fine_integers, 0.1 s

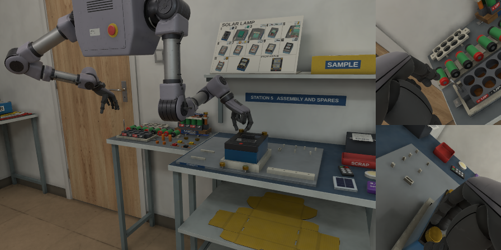R 321 -388 131, 0 0 -100, 10 -100 0, 25, tips 15 27 124, 22 67 125, 5 68 126, -12 42 57, -28 40 51. L 275 360 178, 0 0 -100, -100 0 0, 96, tips 15 12 123, 26 -105 124, 5 -106 125, -16 -106 122, -40 -102 103. Base. Camera -875 -781 451, 85 47 -23, 48 -88 -3
32056,-38766,13122,31342,1515,40,2548,1509,2701,12418,2229,6728,12503,500,6772,12589,-1164,4160,5664,-2769,3992,5105,27507,35996,17834,-22212,22215,-4,9600,1504,1200,12308,2592,-10544,12443,500,-10621,12530,-1612,-10636,12167,-3973,-10203,10318,0,0,0

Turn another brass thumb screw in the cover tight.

31994,-38793,13062,31339,1591,43,2586,1516,2669,12419,2194,6760,12504,500,6789,12587,-1163,4049,6234,-2667,3782,5724,27453,35977,17820,-22220,22212,1,9600,1500,1194,12310,2591,-10540,12445,500,-10616,12531,-1612,-10635,12168,-3972,-10201,10319,-9,-3,0
